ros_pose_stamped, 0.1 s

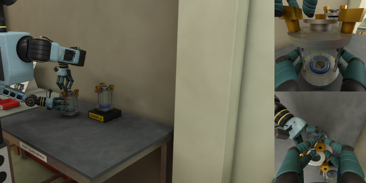R 498 56 175, 0 0 -100, 100 -5 0, 21, tips 19 -18 131, 19 19 131, -19 19 131, -19 -19 131. L 469 23 74, 62 -77 -17, -78 -63 0, 84, tips 19 50 132, 19 -51 132, -19 -51 132, -19 50 132. Base. Camera -738 -1191 617, 84 48 -27, 50 -87 0
right_pose: {position: {x: 0.4977, y: 0.0564, z: 0.1752}, orientation: {x: -0.726, y: -0.688, z: -0.001, w: 0.000}}
right_gripper: {position: 0.0209}
right_thumb: {thumb_x: 0.0188, thumb_y: -0.0180, thumb_z: 0.1312}
right_index: {index_x: 0.0186, index_y: 0.0190, index_z: 0.1314}
right_middle: {middle_x: -0.0186, middle_y: 0.0187, middle_z: 0.1308}
right_ring: {ring_x: -0.0186, ring_y: -0.0188, ring_z: 0.1310}
left_pose: {position: {x: 0.4695, y: 0.0226, z: 0.0741}, orientation: {x: 0.690, y: -0.330, z: 0.581, w: 0.278}}
left_gripper: {position: 0.0844}
left_thumb: {thumb_x: 0.0185, thumb_y: 0.0495, thumb_z: 0.1316}
left_index: {index_x: 0.0186, index_y: -0.0511, index_z: 0.1317}
left_middle: {middle_x: -0.0186, middle_y: -0.0511, middle_z: 0.1317}
left_ring: {ring_x: -0.0186, ring_y: 0.0496, ring_z: 0.1317}
base: {forward: 0.0000, left: 0.0000, turn_left: 0.000}

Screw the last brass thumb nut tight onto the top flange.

right_pose: {position: {x: 0.4980, y: 0.0566, z: 0.1755}, orientation: {x: -0.592, y: -0.806, z: 0.000, w: 0.001}}
right_gripper: {position: 0.0211}
right_ring: {ring_x: -0.0186, ring_y: -0.0190, ring_z: 0.1313}
left_pose: {position: {x: 0.4693, y: 0.0227, z: 0.0741}, orientation: {x: 0.692, y: -0.329, z: 0.580, w: 0.277}}
left_gripper: {position: 0.0693}
left_thumb: {thumb_x: 0.0185, thumb_y: 0.0284, thumb_z: 0.1322}
left_index: {index_x: 0.0186, index_y: -0.0181, index_z: 0.1307}
left_middle: {middle_x: -0.0186, middle_y: -0.0242, middle_z: 0.1309}
left_ring: {ring_x: -0.0186, ring_y: 0.0239, ring_z: 0.1312}
base: {forward: -0.0001, left: 0.0000, turn_left: 0.000}
